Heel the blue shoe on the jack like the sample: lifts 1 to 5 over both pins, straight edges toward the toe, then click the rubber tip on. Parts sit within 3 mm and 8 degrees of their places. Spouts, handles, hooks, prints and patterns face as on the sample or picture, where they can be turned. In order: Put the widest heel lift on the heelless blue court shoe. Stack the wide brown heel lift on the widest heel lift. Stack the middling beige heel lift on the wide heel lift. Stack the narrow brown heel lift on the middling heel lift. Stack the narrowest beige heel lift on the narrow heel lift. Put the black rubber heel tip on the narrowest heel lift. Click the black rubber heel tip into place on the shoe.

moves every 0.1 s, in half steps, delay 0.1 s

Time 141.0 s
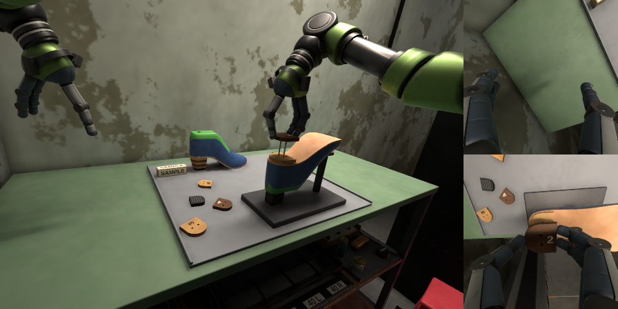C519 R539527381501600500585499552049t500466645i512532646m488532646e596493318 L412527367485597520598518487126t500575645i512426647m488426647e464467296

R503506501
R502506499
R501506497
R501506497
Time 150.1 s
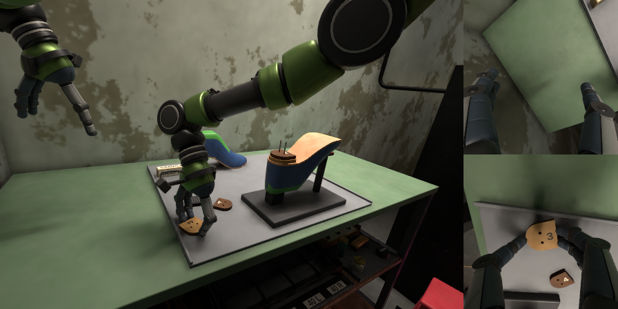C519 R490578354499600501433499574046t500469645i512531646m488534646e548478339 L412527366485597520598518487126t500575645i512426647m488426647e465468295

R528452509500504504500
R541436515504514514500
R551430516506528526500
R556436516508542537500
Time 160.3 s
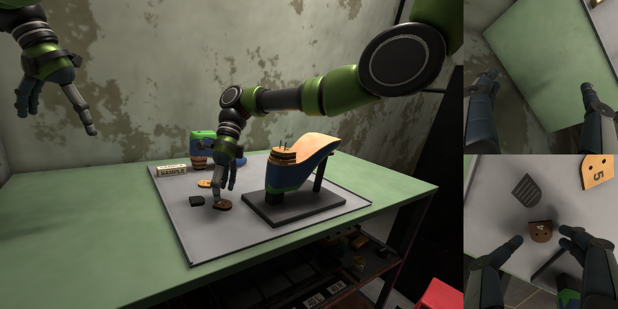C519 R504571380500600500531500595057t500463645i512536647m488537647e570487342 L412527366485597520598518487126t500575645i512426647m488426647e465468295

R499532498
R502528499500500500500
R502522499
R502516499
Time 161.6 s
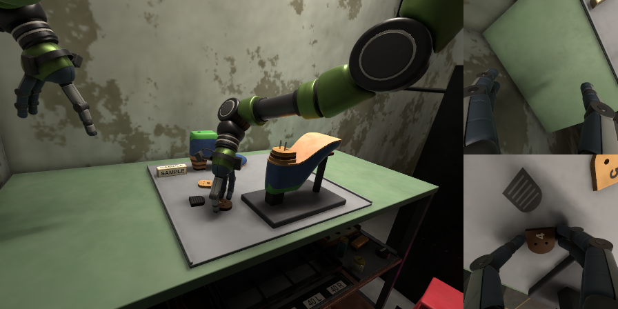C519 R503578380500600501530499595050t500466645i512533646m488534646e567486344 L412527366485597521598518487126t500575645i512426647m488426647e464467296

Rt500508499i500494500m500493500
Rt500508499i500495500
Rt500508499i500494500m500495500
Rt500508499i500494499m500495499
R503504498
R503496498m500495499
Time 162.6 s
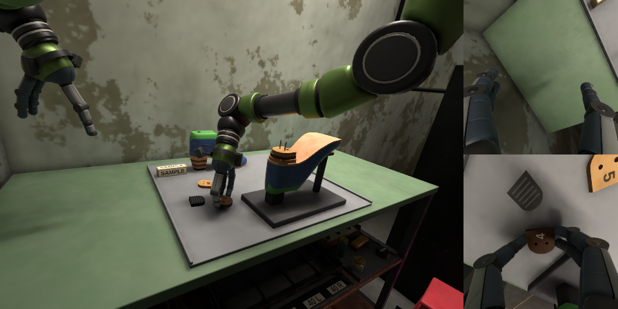C519 R503575380500600501528499596042t500470645i512529646m488529646e569487343 L412528367485597520598518487126t500575645i512426647m488426647e465468295

R510424497521438520500
R510438497527424521500
R510450497530420519500
R510458497533420516500
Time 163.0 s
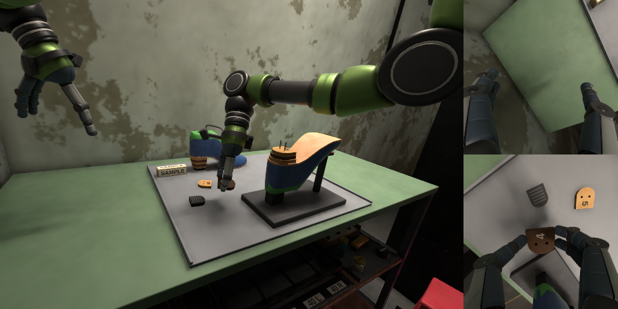C519 R504561380485598511491487599042t500470645i512529646m488529646e576490336 L413527366485597520598518487126t500575645i512426647m488426647e465468295

R510462497536420513500
R510462497538420510500
R511464496541420506500
R511464496542422500500
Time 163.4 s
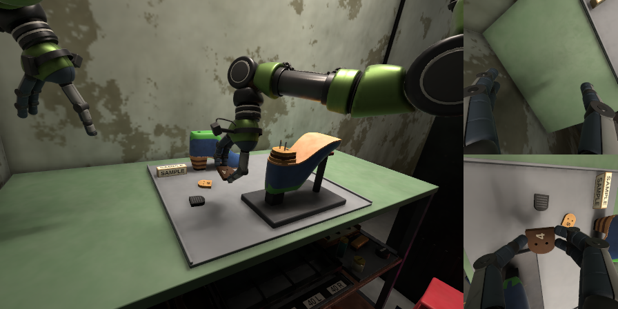C519 R505555380471594520454468583042t500470645i512529646m488529646e582492330 L412527366485597520598518487126t500575645i512426647m488426647e465467295

R510464497545422497500
R508462498547422493500
R511464498547422488500
R513462499545424485500
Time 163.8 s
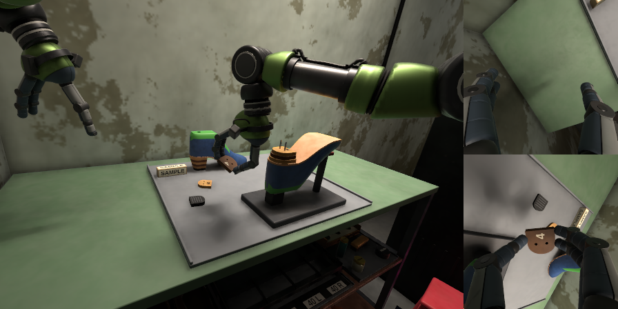C519 R506549380460588528423452542042t500470645i512529646m488529646e588493325 L412527366485597520598518487126t500575645i512426647m488426647e465467295

R513462499544424481500
R513462499542424477500
R515464498542424473500
R516464500540426469500
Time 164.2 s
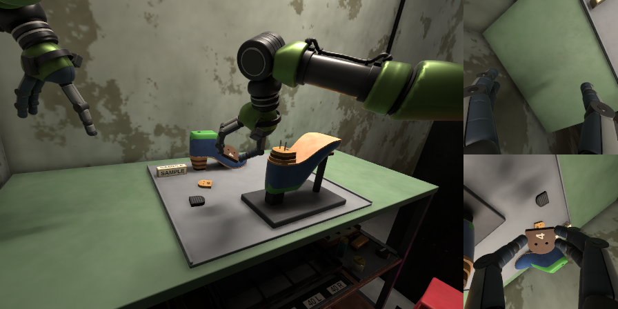C519 R508541380456584531410459483042t500470645i512529646m488529646e594493321 L412527366485597520598518487126t500575645i512426647m488426647e464467296

R516464500535426465500
R517464501531426463500
R519466500528426460500
R522468501523426461500
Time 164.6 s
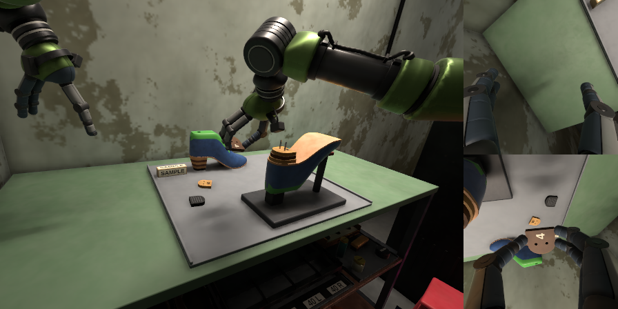C519 R511536380459586529420481443042t500470645i512529646m488529646e598493318 L412527366485597520598518487126t500575645i512426647m488426647e464467296

R522468501519426461500
R522470501514424461500
R523472503511424461500
R525476503507424461500
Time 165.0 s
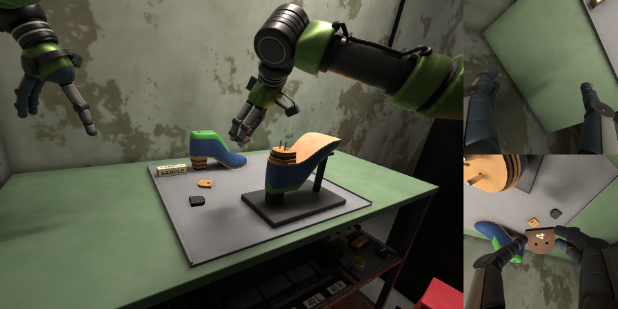C519 R514531381468592523452505413042t500470645i512529646m488529646e601493317 L412527366485597520598518487126t500575645i512426647m488426647e464467296

R528476504502426461500
R532480502499426463500
R534482503494428466500
R543484505490428468500
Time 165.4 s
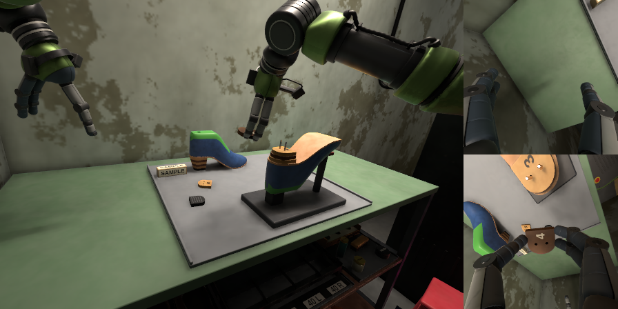C519 R519527381482597514497513401042t500470645i512529646m488529646e603493316 L412527366485597520598518487126t500575645i512426647m488426647e464467296

R550488505488432472500
R559494505489444478500
R561500505491458485500
R551502504495474491500
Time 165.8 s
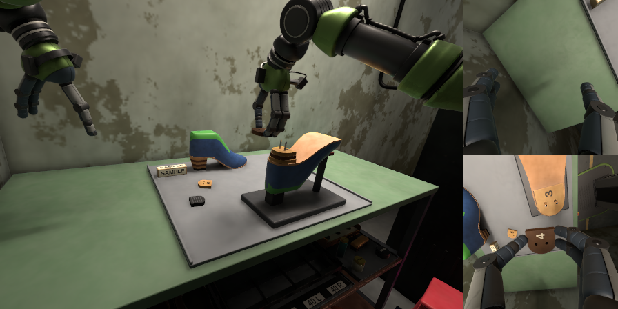C519 R528525382497600502540503409042t500470645i512529646m488529646e603493314 L412527366485597520598518487126t500575645i512426647m488426647e464467296

R534502503497488495500
R518500499
hold
hold
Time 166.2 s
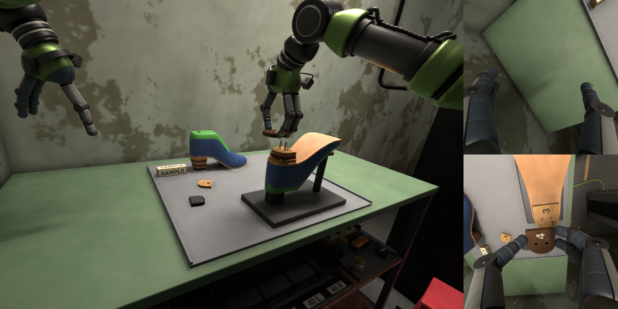C519 R534525382500600499548499412042t500470645i512529646m488529646e605493311 L413527366485597520598518487126t500575645i512426647m488426647e464467296

R502500499
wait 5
R507498500
R516498500
R525500499501498502500
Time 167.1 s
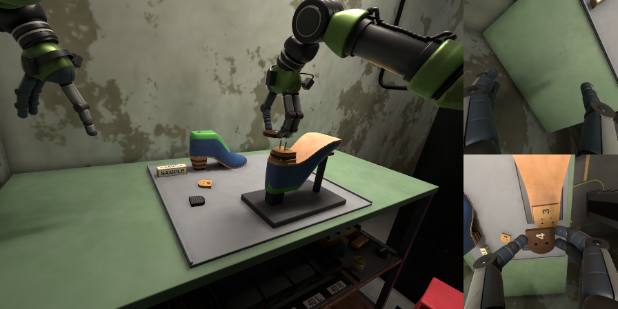C519 R534526382500600499548499412042t500470645i512529646m488529646e605493311 L412527366485597520598518487126t500575645i512426647m488426647e464467296

R532502499
R535504500
R532504499
R523506500
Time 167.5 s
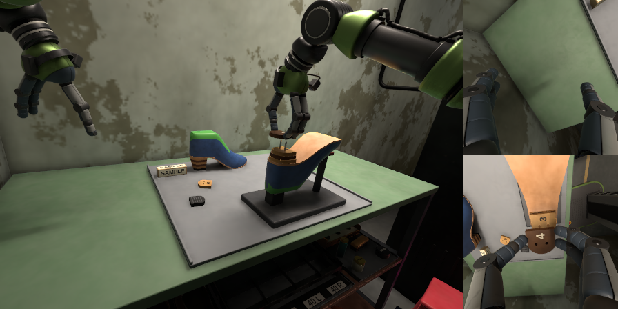C519 R539526382500600500548500412042t500470645i512529646m488529646e607492308 L412527366485597520598518487126t500575645i512426647m488426647e464467296

R516506500
R509506499
R504508500
R502508499
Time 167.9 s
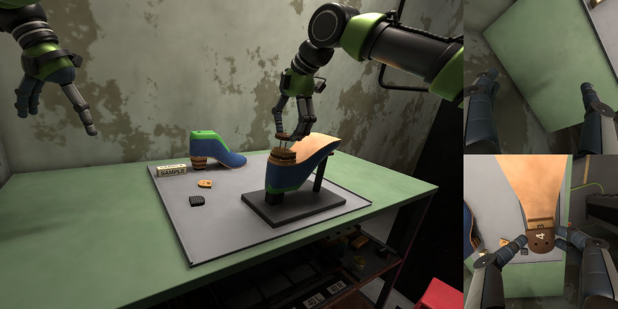C519 R542527383500600500548500412042t500470645i512529646m488529646e608491306 L412527366485597520598518487126t500575645i512426647m488426647e464467296

R502506499
R503506498
R503506498
R502506499
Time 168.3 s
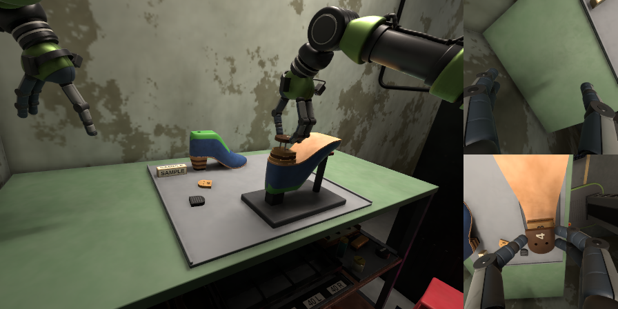C519 R542528383500600500548500412042t500470645i512529646m488529646e608491305 L412527366485597520598518487126t500575645i512426647m488426647e464467296

R501506497
hold
hold
hold
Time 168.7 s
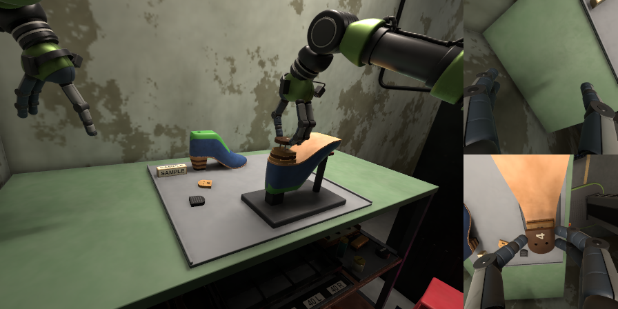C519 R542530383500600500548500412042t500470645i512529646m488529646e609491305 L412527366485597520598518487126t500575645i512426647m488426647e464467296

R502504499
R502512499502498499500
R502518499
R502520499502500499500
R502518499
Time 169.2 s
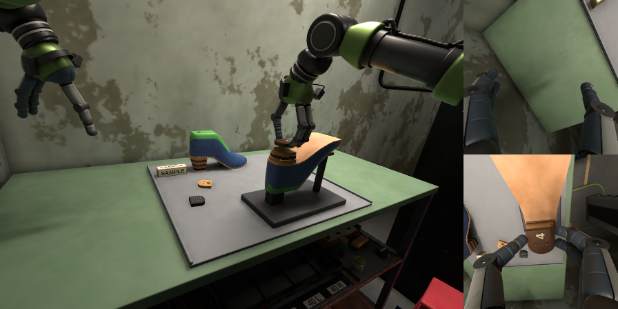C519 R542531383500600500549500413042t500470645i512529646m488529646e609491305 L412527366485597520598518487126t500575645i512426647m488426647e464467296

R502514499
hold
Rt500506499i500495499m500496500
Rt500502500i500498500m500499500
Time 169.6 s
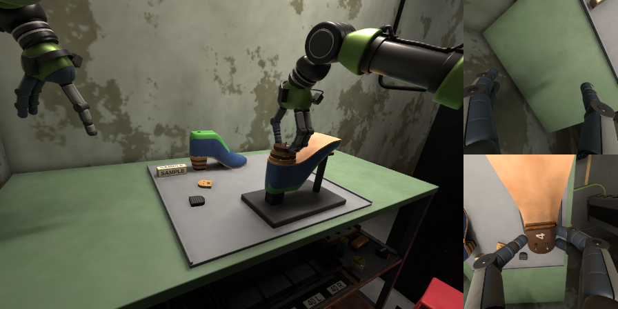C519 R542534383500600501549500413042t500470645i512529646m488529646e609491305 L412527366485597520598518487126t500575645i512426647m488426647e464467296

Rt500499500i500501500m500501500
Rt500498500i500502500m500502500
Rt500497500i500504500m500503500
Rt500497500m500503500
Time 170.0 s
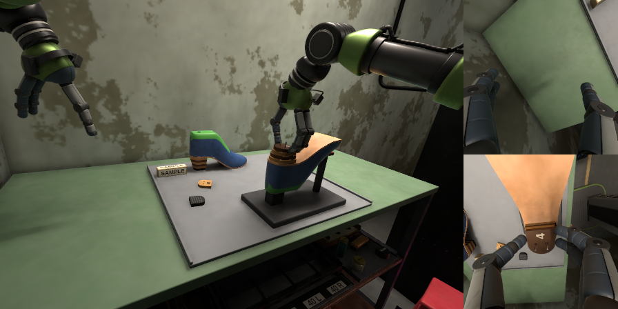C519 R542534383500600501549500413045t500469645i512530646m488531646e609491305 L412527366485597520598518487126t500575645i512426647m488426647e464467296

hold
Rt500498500
Ri500501500m500501500
Ri500501500
Rt500499500m500501500
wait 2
R499490498
R494480501i500501500
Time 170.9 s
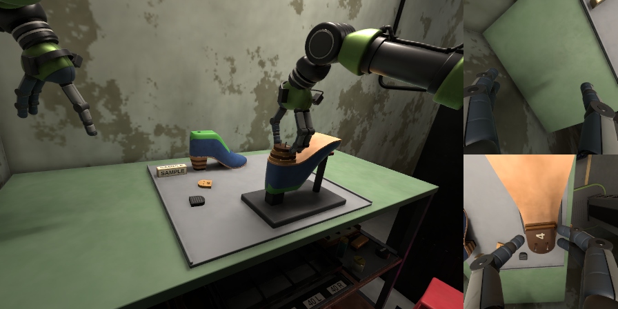C519 R542534383500600501549500413052t500465645i512534646m488534646e609491305 L412527366485597520598518487126t500575645i512426647m488426647e464467296

R470464513504500502500
R444456527509504507500
R420464538518508519500
R411482542528514532500
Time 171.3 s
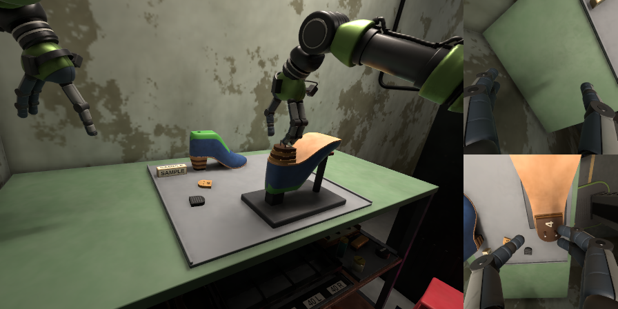C519 R536528386498600504547504412052t500465645i512535646m488534646e607492308 L413527366485597520598518487126t500575645i512426647m488426647e464467296

R412500541536518544500
R416514539538522552500i500491500
R423522534533522552500i500497500
R423530532524522548500
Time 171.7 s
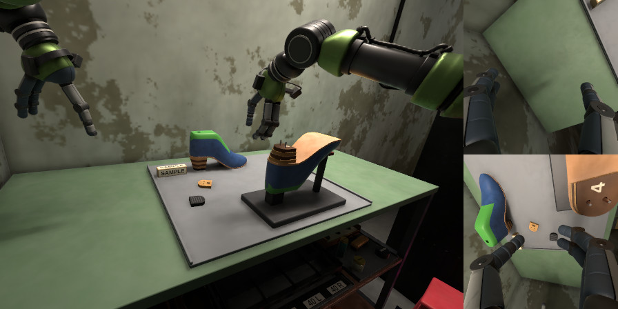C519 R520528394476594525532532411053t500465645i512535646m488534646e606492311 L412527366485597520598518487126t500575645i512426647m488426647e464467296

R418544535511524538500
R411558539495526524500
R411570542479528503500
R420578541466530486500 L500500500
